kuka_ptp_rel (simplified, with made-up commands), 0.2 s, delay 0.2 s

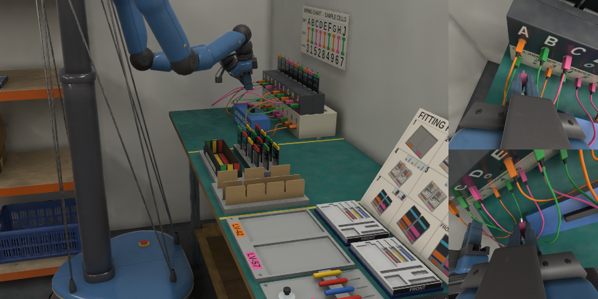R joints -32 24 83 3 -90 52, 547 93 153, 21 19 -96, -30 -92 -25, 12. L joints 3 3 96 -2 -58 3, 604 247 115, 66 6 -75, 9 -100 0, 12. Torso joints 767. Base. Camera -135 -1775 622, 28 89 -35, 96 -30 -1

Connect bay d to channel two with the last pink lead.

R: PTP_REL {A1 1.81, A2 5.73, A3 -12.21, A4 2.39, A5 6.45, A6 -6.98}
R: GRIP(0.0)
L: PTP_REL {A1 -1.23, A2 2.17, A3 -6.18, A4 1.24, A5 4.03, A6 -1.89}
L: GRIP(0.0)
